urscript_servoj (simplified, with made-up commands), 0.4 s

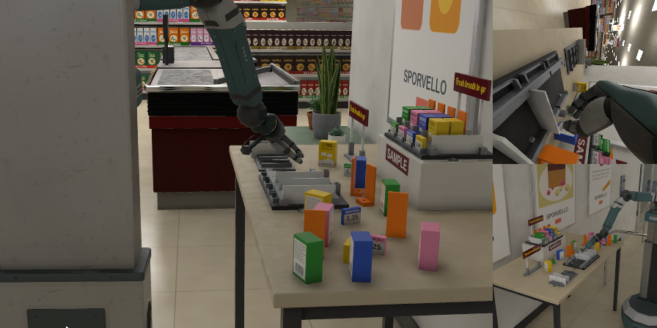R joints 42 74 81 -34 -57, 569 -480 941, 4 -71 -70, 100 0 6, 15, tips 15 32 125, 21 62 125, 4 61 125. Torso joints 859. Base. Camera -1149 -267 1348, 97 -4 -24, -4 -100 1
servoj([0.7276, 1.2950, 1.4208, -0.5950, -0.9892])
rq_move(216)
set_thumb([0.015, 0.032, 0.125])
set_index([0.021, 0.062, 0.125])
set_middle([0.004, 0.061, 0.125])
set_torso([0.859])
set_base([0.000, 0.000, 0.0000])

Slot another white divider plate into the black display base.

servoj([0.7256, 1.3014, 1.4095, -0.5880, -0.9896])
rq_move(217)
set_thumb([0.016, 0.031, 0.124])
set_middle([0.004, 0.062, 0.125])
set_base([0.006, 0.000, -0.0002])
